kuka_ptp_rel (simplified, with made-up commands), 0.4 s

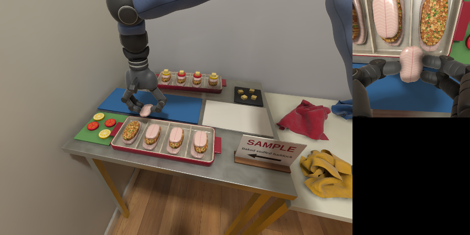R joints 122 12 -107 110 -70 25 113, 638 91 75, 1 -1 -100, 26 97 -1, 33, tips 0 -29 159, 15 27 160, -15 27 160. Torso joints 531. Base. Head -2 41. Camera 140 -6 475, 75 -3 -66, -4 -100 0

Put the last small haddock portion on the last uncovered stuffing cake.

PTP_REL {A1 -0.75, A2 -4.36, A3 2.87, A4 2.76, A5 0.98, A6 -0.95, A7 7.32}
GRIP(18.1)
